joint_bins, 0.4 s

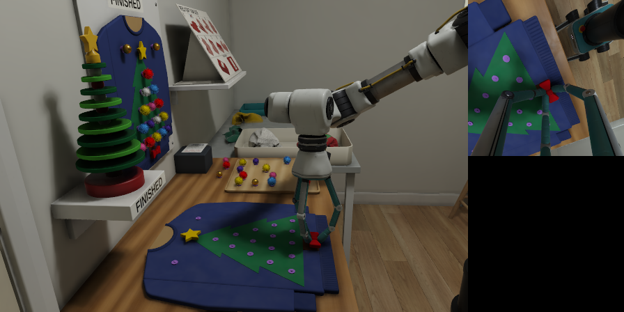R joints 55 24 -65 103 -119 98 124, 427 41 851, 1 12 -99, -57 82 9, 8, tips 0 -6 199, 17 10 199, -5 2 199. Torso joints 386. Base. Camera 466 717 1281, 17 -93 -32, -98 -16 -6

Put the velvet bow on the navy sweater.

128 128 128 128 128 128 128 20 128 122 129 136 133 130 121 131 130 128 128 128 128
